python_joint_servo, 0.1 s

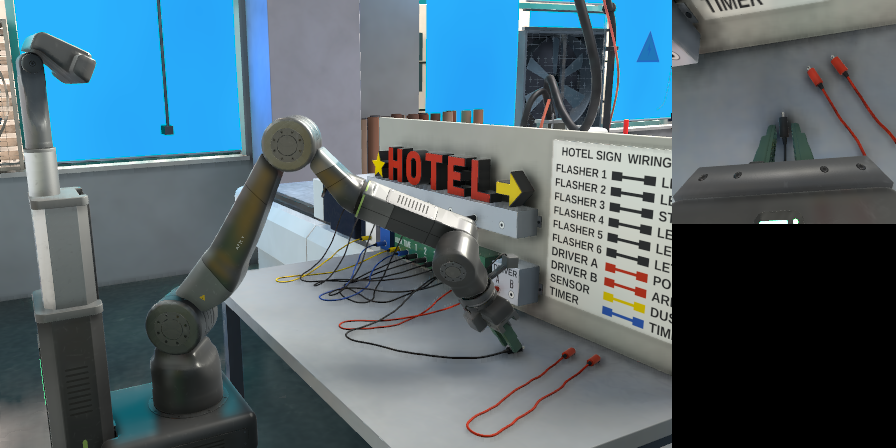R joints 34 41 71 27 40 -47, 609 -366 885, 57 -4 -82, -7 -100 0, 21. Torso joints 337. Base. Camera -210 -1261 1383, 44 87 -21, 89 -45 -2
arm.servo_j([0.600, 0.710, 1.239, 0.471, 0.703, -0.819])
arm.gripper.move(0.021)
torso.move(0.337)
base.move(0.000, 0.000, 0.000)

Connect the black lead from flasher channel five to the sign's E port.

arm.servo_j([0.595, 0.728, 1.233, 0.476, 0.689, -0.822])
